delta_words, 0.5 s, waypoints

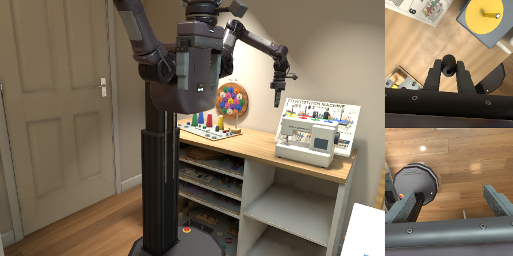R 18 50 585, 0 100 0, -59 0 -81, 110. L 499 227 1521, 0 100 1, -7 1 -100, 23. Base. Camera 1251, 1 25 97, 100 -3 0

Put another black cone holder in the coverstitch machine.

R down 1 near 1 L right 70 up 45 near 57 tipaway 0 close 5 B500500500
